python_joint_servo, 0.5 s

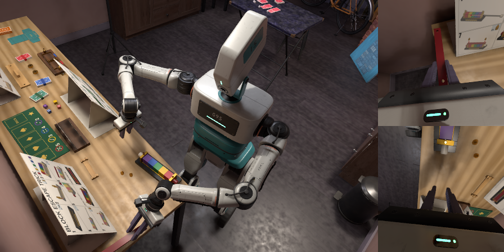R joints 94 74 -89 125 -95 106 -36, 352 -379 133, -2 -27 -96, 100 -6 0, 32. L joints 79 9 -90 70 -130 62 55, 666 -19 65, 59 -14 -80, -26 -97 -2, 27. Torso joints 371. Base. Camera 872 314 1192, -55 -34 -76, -61 79 8
right.servo_j([1.643, 1.285, -1.553, 2.190, -1.662, 1.854, -0.627])
right.gripper.move(0.032)
left.servo_j([1.387, 0.162, -1.565, 1.227, -2.266, 1.079, 0.965])
left.gripper.move(0.027)
torso.move(0.371)
base.move(0.000, 0.000, 0.000)

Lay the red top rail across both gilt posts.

left.servo_j([1.401, 0.536, -1.552, 1.698, -2.131, 1.081, 0.764])
left.gripper.move(0.000)
